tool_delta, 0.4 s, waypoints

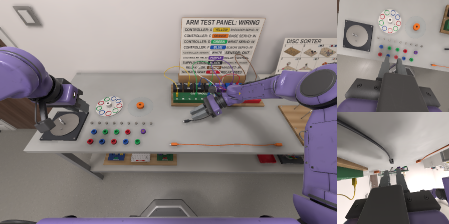R 126 544 411, -82 56 -14, 16 0 -99, 21. L -291 351 296, 0 93 37, 100 0 0, 21. Head 0 52. Camera 596, 0 78 62, 100 0 0

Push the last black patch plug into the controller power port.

R512500533500500501500 L500500500
